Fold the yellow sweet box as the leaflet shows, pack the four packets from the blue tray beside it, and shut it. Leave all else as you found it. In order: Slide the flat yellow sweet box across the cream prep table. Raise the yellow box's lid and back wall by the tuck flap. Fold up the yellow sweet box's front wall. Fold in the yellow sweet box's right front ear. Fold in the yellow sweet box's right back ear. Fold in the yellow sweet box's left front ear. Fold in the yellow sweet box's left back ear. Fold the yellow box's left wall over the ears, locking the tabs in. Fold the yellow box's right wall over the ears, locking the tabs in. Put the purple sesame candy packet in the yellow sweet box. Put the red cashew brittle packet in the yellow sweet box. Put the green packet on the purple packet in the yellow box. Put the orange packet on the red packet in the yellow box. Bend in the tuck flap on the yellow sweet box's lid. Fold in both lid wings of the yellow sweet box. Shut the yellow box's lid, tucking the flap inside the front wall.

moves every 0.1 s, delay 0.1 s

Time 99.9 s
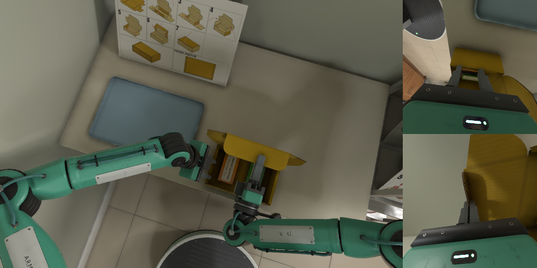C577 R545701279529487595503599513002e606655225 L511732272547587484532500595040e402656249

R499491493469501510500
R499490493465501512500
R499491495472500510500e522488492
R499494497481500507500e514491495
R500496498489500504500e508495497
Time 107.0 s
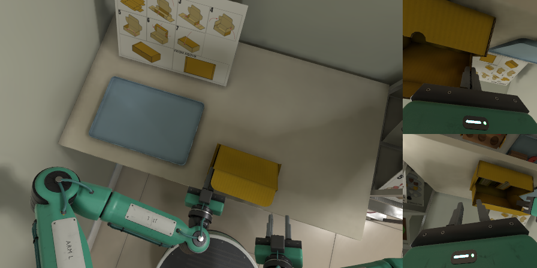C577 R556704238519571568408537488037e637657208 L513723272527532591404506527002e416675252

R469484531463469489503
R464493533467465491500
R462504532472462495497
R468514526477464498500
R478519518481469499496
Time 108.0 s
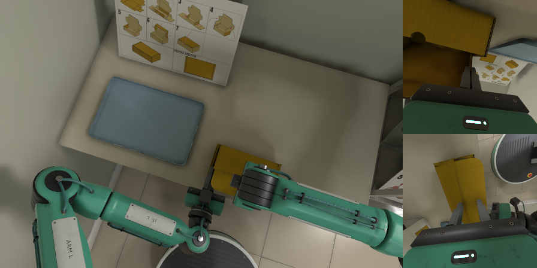C577 R533708259503600508468509406034e618651220 L513723272528532591404506527002e416675252

hold
R501502500
R501504501
hold
L500499498499499499512
R501499499500499500500 L498497492
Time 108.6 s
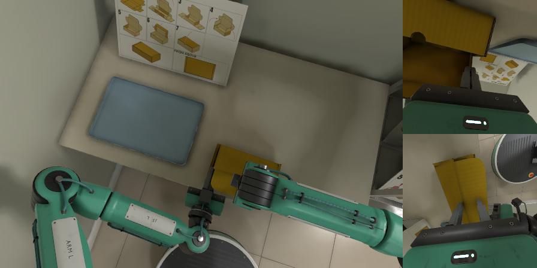C577 R533709260503600508467509406034e618651220 L513723272528532591404506527002e416675252

L495494485499501500513
L490492480494503501500
R500499498 L484492482487504502495
L474495500479507504500e453458484
L466500519472510506500e440440474
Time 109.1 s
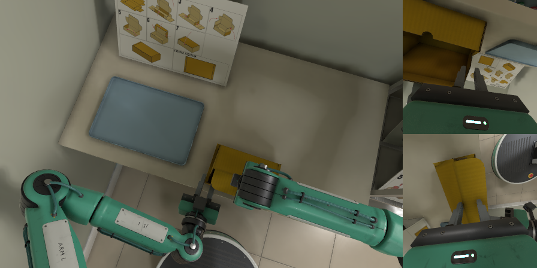C577 R533709260503600508468509406034e619651220 L507720264531546583405508531021e403667248

L474502528469509506500e457443479
L494502531470506506500
L509502533472504507494
L515503535472503508491
L516505539472502509500e535491526
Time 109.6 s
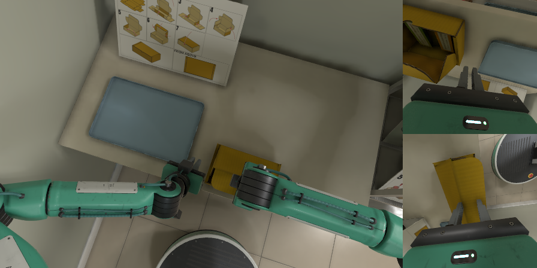C577 R533709260503600508468509406034e619651220 L501722281531585543408515536004e399644248

L516507541472502508500e541510526
L521513535471503506495e550520527
L531518527470504503500e562522528
L543521514471504499500
L555520499475503495500
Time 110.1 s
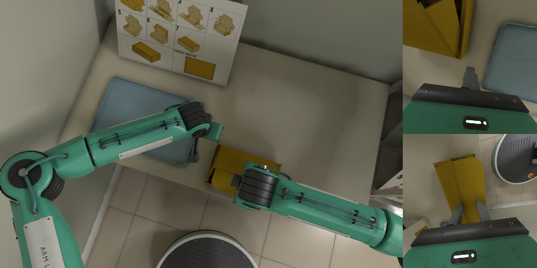C577 R533709260503600508468509406034e619651220 L514730301522597489408524531000e428654262

L562517484481501492500
L563511472488500490500e543525503
R501501499502500499500 L549505470493499491500e525516500
R501504499504500498500 L525501476497499493500
R500508499507500497503 L505500484499499496500
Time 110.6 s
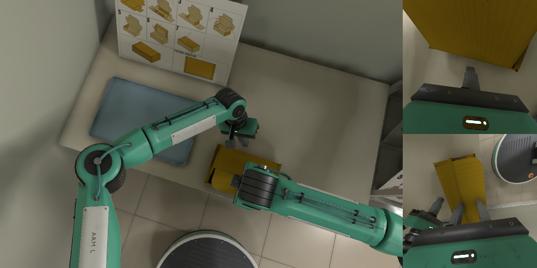C577 R533709260504599510468511406034e618651221 L543736290535586463414545523000e446665264

R500512500512501496500 L497500490
R501514500516501495500e498498501 L497500493
R502514502517500494500
R502511502517500494500 L499500497
R502509502518500494500
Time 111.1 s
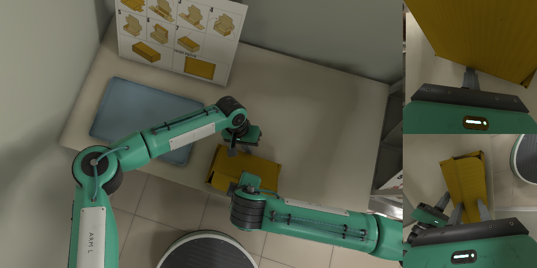C577 R533715260511594532470534411037e617650221 L543736287537585463415547523000e444666264

R502507503518500494495
R502506503518500494500
R502508502516500494495
R501511500513500495500
R500513498510500497500
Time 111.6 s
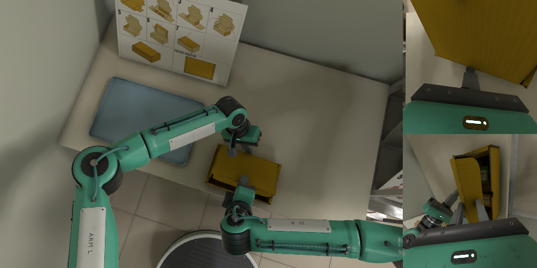C577 R534719261521576562476565428029e611652223 L543736287538585463415547523000e444666264

R500513496506501498500
R500513495
R500512495
R500509496500500500506
R500507497
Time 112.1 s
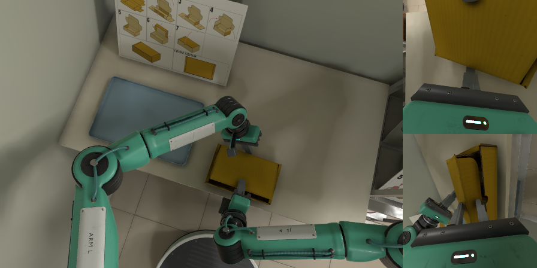C577 R533725259523570567477571433032e609657224 L543736287538585463415547523000e444666264

R500504498
R501502499500500500497
R501501499e499499500
Re498496501
hold
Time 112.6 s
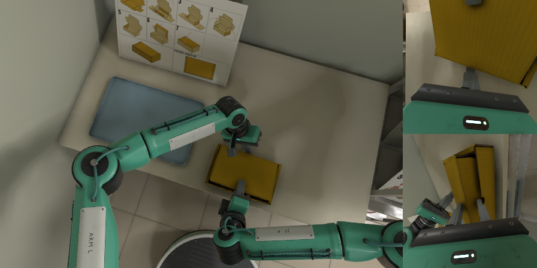C577 R533727258523570567477571433035e608657224 L543736287537585463415547523000e444666264

hold
hold
R500500495494500502511
R499500492487500504500
R498501490479501507500
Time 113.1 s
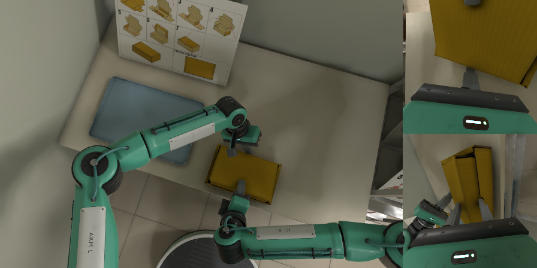C577 R533727257521577560476564427046e610657223 L543736287537585463415547523000e444666264

R498501490472501510500 L500499499
R498503491470500511500 L502498505
R499504494470500511500 L503495511
R499506496474500510500 L497485517503500503500
R499507497480500508500 L485474522506500506521
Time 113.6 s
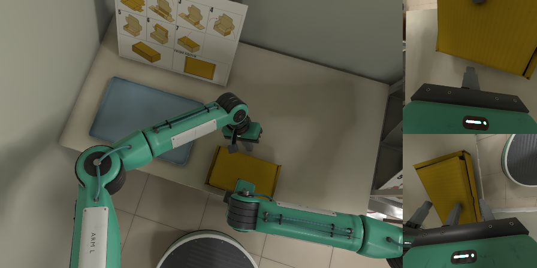C577 R532729253505599512467513406046e617661220 L543734292535586464414545523000e446664264

R500507498488499504500 L466461526509500507500e483467503
R500507499494500502500 L449453526511500508540e469461500
R500506499 L443453520512500511500e467462497
R500504499500500500500 L444460510512500514519e468464494
R501498499 L444466497513500515500e463468489
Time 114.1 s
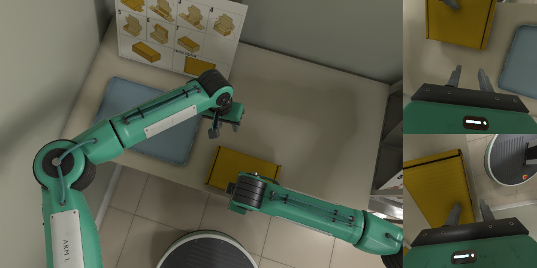C577 R531732253500600500467500406046e618664219 L521714303521596481408527530052e434648264

R501490498 L444469488513500515520e460471485
R501478498500504500500 L455478485510500512500e470480487
R505469497500509500508 L470486487507500508500e480487490
R519464495500516500500 L486493492503500504500
R535461490500522500514e531480487
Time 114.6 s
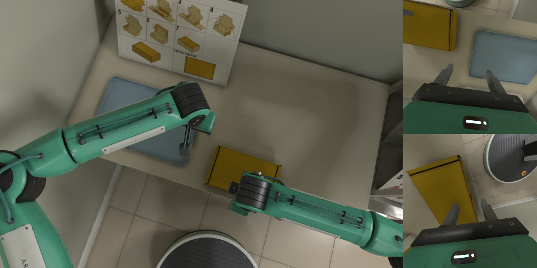C577 R533722252500600500458500409054e619660219 L497701299502600500405502532080e415634257

R552459485500524500500e546478476
R561459481500523500513e553477467 L501499498500500501500
R554466483500518500500
R538477487500512500500 L500499498
R519490493
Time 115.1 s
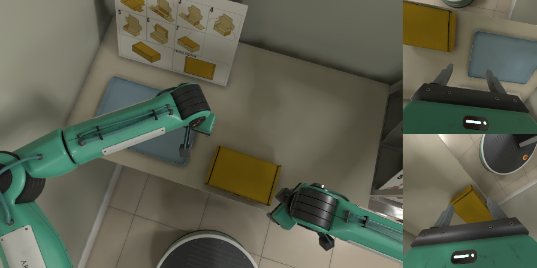C577 R561701244500600501426500433080e645648203 L497701298500600500405501532080e414634257

R506497498499502499500
hold
hold
hold
hold
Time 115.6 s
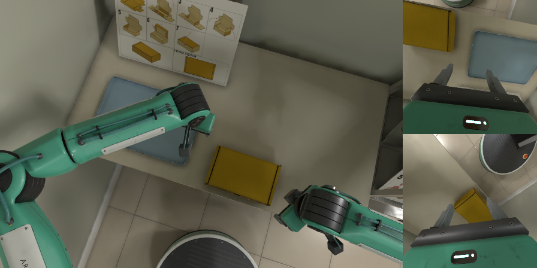C577 R563701244500600500424500435080e646647202 L497702298501600499405501532080e414634257

L501498498
hold
hold
L501499499
hold
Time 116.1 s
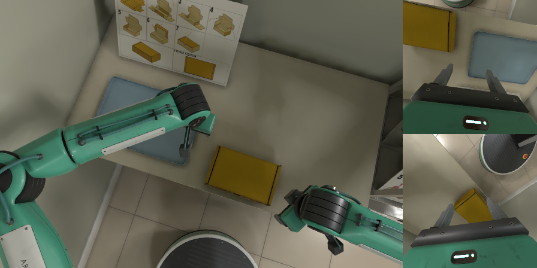C577 R563701244500600500424500435080e646647202 L497701298501600499405501532080e414634257

hold
hold
hold
hold
hold
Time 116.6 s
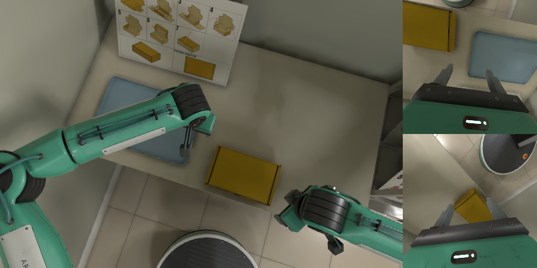C577 R563701244500600500424500435080e646647202 L497701298501600499405501532080e414634257

done
